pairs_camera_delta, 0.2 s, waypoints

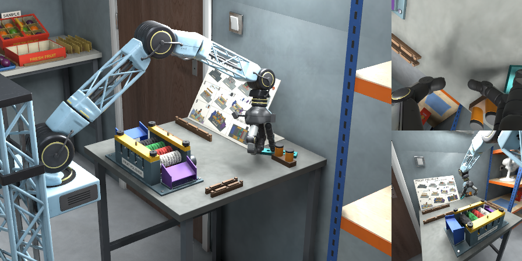R 226 85 2430, -6 100 6, 38 -3 92, 45, tips 0 -35 158, 30 125 156, 0 33 160, -30 124 157. Base. Camera 1104, 0 -92 -40

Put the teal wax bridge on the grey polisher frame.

position x=-10 y=+7 z=-11 rotation rx=-1.5 ry=-0.8 rz=+0.2 grip=-1 thumb thumb_x=+0 thumb_y=+0 thumb_z=+0 index index_x=+0 index_y=-6 index_z=+5 middle middle_x=+0 middle_y=+0 middle_z=+0 ring ring_x=+0 ring_y=+0 ring_z=+0 | base forward=+0 left=+0 turn_left=+0.0
